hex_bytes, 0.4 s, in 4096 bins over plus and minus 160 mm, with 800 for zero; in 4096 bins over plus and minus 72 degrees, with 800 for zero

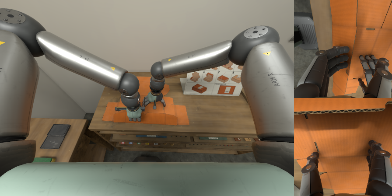R 48 577 378, -2 100 7, -100 -2 1, 126, tips 0 -75 145, 23 73 147, 0 74 146, -23 74 146. L -64 543 276, 0 99 16, 5 -16 99, 75, tips 0 99 130, 23 5 136, 0 6 135, -23 7 135. Base. Head 0 53. Camera 595, 0 80 60, 100 0 0

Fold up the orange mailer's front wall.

8048017FD8008008001428008008008008008008008008008008008008045647048568027F96918008008008008107EC8008008008007ED7D3800800800800800
